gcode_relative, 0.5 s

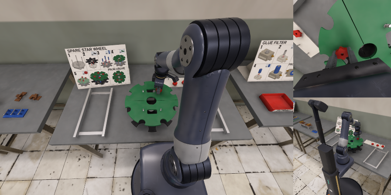R 473 49 167, 0 0 -100, -95 30 0, 34. Base. Head -3 54. Camera 14 150 734, 58 -3 -81, -5 -100 0

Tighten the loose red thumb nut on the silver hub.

G91 G1 X0.0 Y0.0 Z0.0 A0.0 B0.0 C-46.7 S0.0
